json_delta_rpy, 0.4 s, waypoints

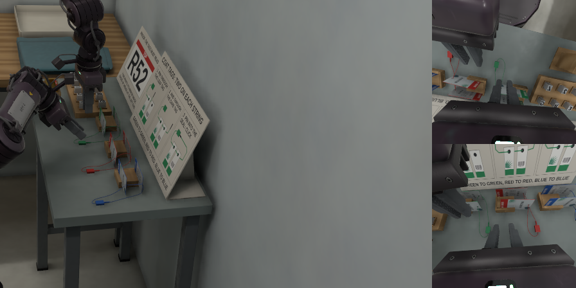R 466 -20 70, 67 4 -74, 6 -100 0, 21. L 499 63 100, 1 -1 -100, -13 99 -1, 11. Base. Camera 200 -1716 1050, 32 81 -50, 95 -30 12

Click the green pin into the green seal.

{"right": {"position": {"x": 18.2, "y": -63.3, "z": 25.0}, "rotation": {"roll": -0.4, "pitch": 3.4, "yaw": 3.5}}, "left": {"position": {"x": -32.2, "y": 63.5, "z": 30.6}, "rotation": {"roll": -0.1, "pitch": 0.2, "yaw": 15.6}}, "base": {"forward": 0.0, "left": -0.2, "turn_left": 0.0}}
